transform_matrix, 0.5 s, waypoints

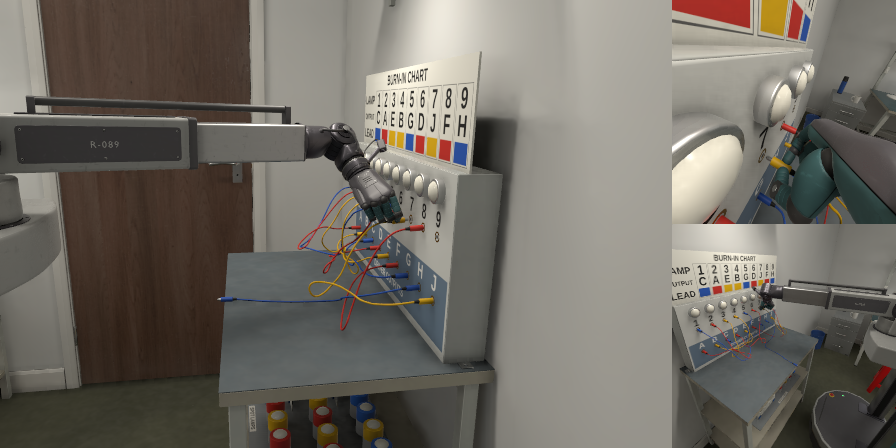R 821 71 219, 46 -1 -89, -1 -100 1, 0, tips 19 38 104, 19 58 104, 7 32 70, -8 29 63, -17 31 56. Base. Camera 415 -907 469, 26 94 -23, 97 -26 2
matrix: 0.885 -0.009 0.465 0.821 -0.005 -1.000 -0.011 0.071 0.465 0.008 -0.885 0.219; gripper: 0.000; thumb: 0.019 0.038 0.104; index: 0.019 0.058 0.104; middle: 0.007 0.032 0.070; ring: -0.008 0.029 0.063; little: -0.017 0.031 0.056
base: 0.000 0.000 0.000

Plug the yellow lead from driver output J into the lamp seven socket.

matrix: 0.909 0.003 0.418 0.828 0.003 -1.000 -0.001 0.070 0.418 0.002 -0.909 0.219; thumb: 0.020 0.049 0.096; index: 0.020 0.052 0.100; ring: -0.009 0.029 0.062; little: -0.016 0.031 0.056
base: 0.000 -0.001 0.000
